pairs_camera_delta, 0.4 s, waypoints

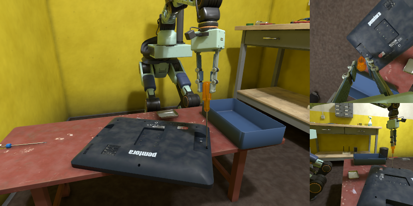R 180 -58 658, 3 98 20, -76 -11 64, 32. Camera 443, -1 -93 -36

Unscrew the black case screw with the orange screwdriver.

position x=+3 y=+3 z=-2 rotation rx=-0.5 ry=-23.0 rz=-4.9 grip=-32
